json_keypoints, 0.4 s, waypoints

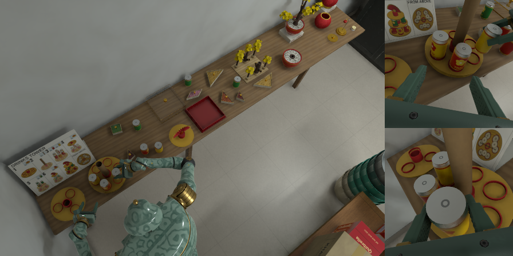R 530 -100 138, 54 62 -57, 75 -66 -1, 52. L 483 132 191, 54 -63 -55, -76 -65 0, 70. Base. Camera -123 7 1942, 25 -34 -91, -75 -66 4
{"right": {"points": [465.6, -175.3, 206.3, 503.3, -76.9, 138.6, 557.4, -124.1, 138.1]}, "left": {"points": [417.6, 208.5, 256.9, 448.6, 103.3, 190.8, 516.7, 161.6, 190.7]}, "base": [0.0, 0.0, 0.000]}

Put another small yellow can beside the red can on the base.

{"right": {"points": [471.8, -162.8, 181.2, 511.8, -66.7, 113.4, 560.3, -108.4, 113.0]}, "left": {"points": [417.3, 208.6, 257.1, 448.3, 103.3, 191.0, 516.4, 161.6, 190.9]}, "base": [0.0, 0.3, 0.000]}
